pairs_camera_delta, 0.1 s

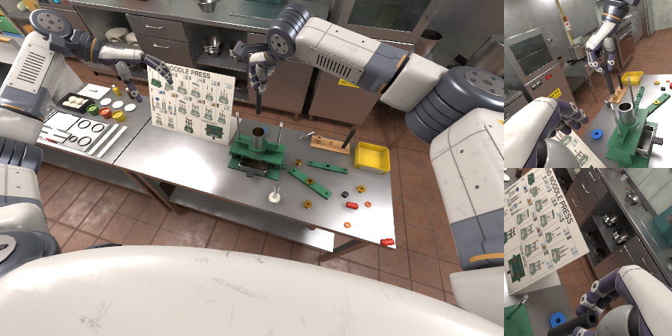R 23 -251 607, 1 53 85, -39 -78 49, 9, tips 15 33 124, 23 58 125, 6 57 126, -10 43 56, -22 41 51. L -290 -234 569, 39 65 65, -84 54 -3, 90, tips 15 6 124, 20 -99 125, 4 -99 125, -12 -99 121, -28 -99 105. Base. Head 9 58. Camera 1501, 0 -53 -85

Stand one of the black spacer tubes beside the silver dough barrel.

R: position x=-52 y=-10 z=-29 rotation rx=+0.0 ry=-1.9 rz=-3.0 grip=-9 thumb thumb_x=-1 thumb_y=+9 thumb_z=-3 index index_x=-1 index_y=-3 index_z=-1 middle middle_x=-1 middle_y=-5 middle_z=-2 ring ring_x=+0 ring_y=+0 ring_z=+0 little little_x=+0 little_y=+0 little_z=+0 | L: position x=+0 y=+0 z=+0 grip=+1 thumb thumb_x=+0 thumb_y=+0 thumb_z=+0 index index_x=+0 index_y=-1 index_z=+0 middle middle_x=+0 middle_y=+1 middle_z=+0 little little_x=+0 little_y=+1 little_z=+0 | base forward=+0 left=+0 turn_left=+0.0 | head pan=-0.1 tilt=+0.0
